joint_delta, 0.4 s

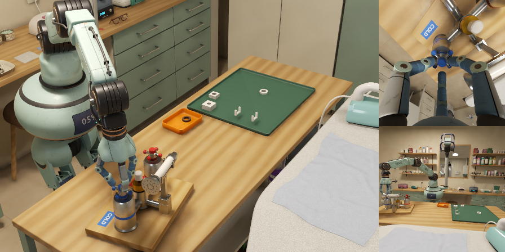R joints 30 53 53 2 70 -59, 575 -333 176, 0 0 -100, 88 47 0, 28, tips 0 -22 146, 19 11 146, -19 11 146. Torso joints 317. Base. Camera 1333 -1040 996, -51 67 -54, 81 59 -2

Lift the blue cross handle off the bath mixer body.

R500505505500490500478t500509497i489493495m511493495 B500500500
